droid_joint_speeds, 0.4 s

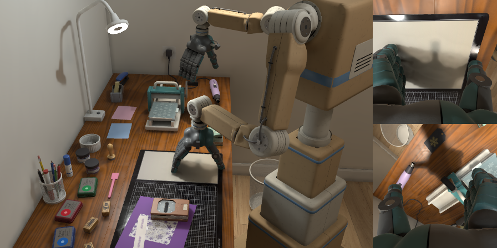R joints 67 -10 31 5 -93 -64, 643 32 231, 0 0 -100, 0 100 0, 156, tips 0 -96 181, 43 93 184, 14 93 184, -14 93 184, -43 93 184. L joints -15 20 108 -161 91 -133, 289 366 30, 2 1 -100, -71 -71 -2, 156, tips 0 97 180, 43 -93 183, 14 -93 183, -14 -93 183, -43 -93 183. Torso joints 657. Camera -663 1232 1017, 65 -55 -53, -65 -76 0

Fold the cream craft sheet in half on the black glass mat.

[0.01, 0.00, -0.02, 0.00, 0.01, 0.00, 0.00, 0.000, 0.000, 0.000, 0.000, 0.000, 0.000, 0.000, 0.000, 0.000, 0.000, 0.000, 0.000, 0.000, 0.000, 0.000, 0.04, 0.04, -0.05, 0.04, -0.01, 0.01, 0.00, 0.000, -0.004, 0.001, 0.000, 0.000, 0.000, 0.000, 0.000, 0.000, 0.000, 0.000, 0.000, 0.000, 0.000, 0.000, 0.000]
